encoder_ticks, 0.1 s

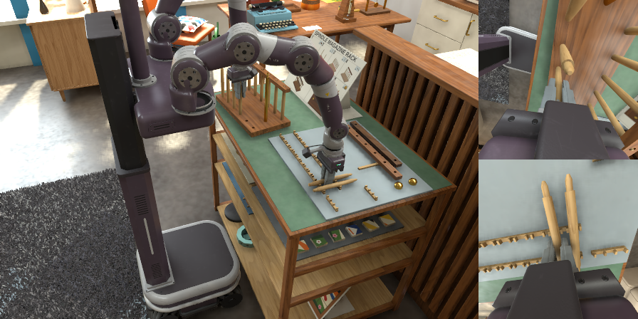R joints 17 66 25 67 0 23 -16, 479 -317 25, 0 0 -100, -1 -100 0, 14. L joints 1 26 45 106 5 4 90, 343 192 129, 0 0 -100, 99 12 0, 14. Torso joints 843. Base. Camera -145 -1156 908, 26 74 -62, 94 -34 -1
2240,2793,2334,2809,2045,2304,1866,14,2062,2341,2557,3249,2106,2092,3076,14,843,0,0,2048

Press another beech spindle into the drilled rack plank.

2236,2793,2333,2809,2043,2307,1871,0,2062,2356,2564,3236,2113,2085,3069,0,842,0,0,2048
